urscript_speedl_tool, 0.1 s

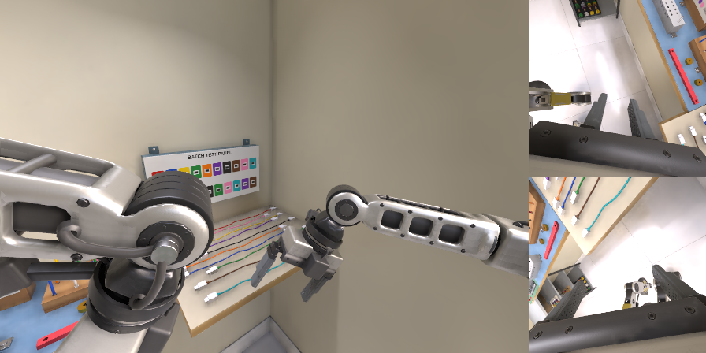R 36 328 331, -49 87 2, 86 48 17, 110. L -177 258 137, -50 87 -5, -10 0 99, 36. Base. Head -22 17. Camera 441, 0 28 96, 100 0 0

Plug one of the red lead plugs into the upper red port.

speedl(in_tool([0.022, -0.108, 0.020, -0.22, 0.08, -0.26]), a=5) # right
rq_move(0) # right
speedl(in_tool([0.000, 0.000, 0.000, 0.00, 0.00, 0.00]), a=5) # left
rq_move(171) # left
set_base([0.000, 0.000, 0.00])
set_head([0.00, 0.00])
